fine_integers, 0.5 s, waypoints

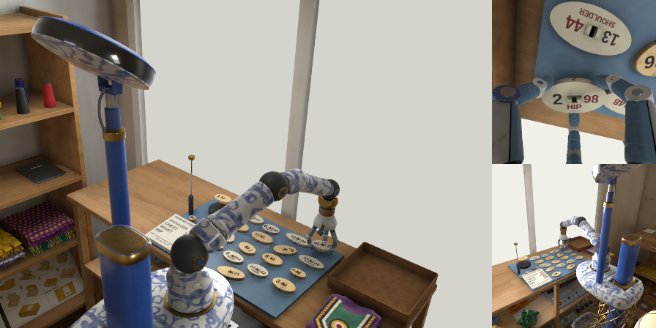R 675 -104 905, 1 -1 -100, 19 98 -1, 65, tips 0 -40 146, 35 20 147, -35 21 146. Base. Camera -707 -812 1960, 70 57 -43, 64 -76 4
67517,-10387,90453,2950,31120,-110,6491,0,-3983,14650,3525,2001,14675,-3548,2056,14648,0,0,0

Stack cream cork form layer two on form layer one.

67224,8611,97200,7986,30243,-94,5046,0,-3401,14555,2705,1655,14547,-2752,1595,14500,-5,16,2
